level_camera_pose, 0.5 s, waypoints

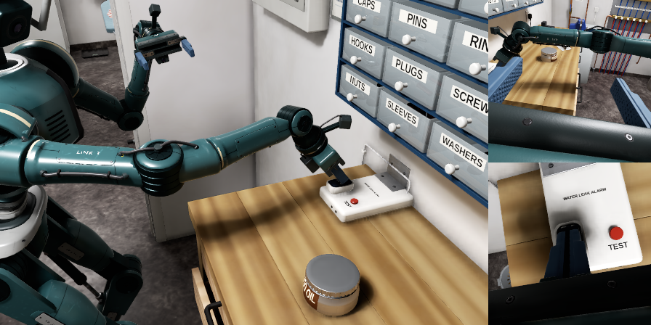R 213 579 872, 57 80 18, 31 -2 -95, 4. L -201 350 1086, 40 8 -91, -91 13 -39, 110. Camera 1545, -2 52 85, 100 3 0
R553645468557580518531498405004 L450587522540508409409513461110

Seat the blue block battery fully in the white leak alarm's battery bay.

R549640466553583516531499405044 L451588522540509409409512461110
